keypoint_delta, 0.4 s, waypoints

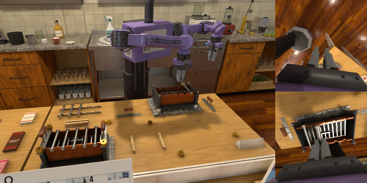R 246 448 937, -2 100 0, -98 -2 -17, 9. L 528 424 1220, 0 100 0, 59 0 -81, 18. Base. Camera 636, 0 49 87, 100 0 0

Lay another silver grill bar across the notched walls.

R517525503495499497512500500 L499500500 B500500500
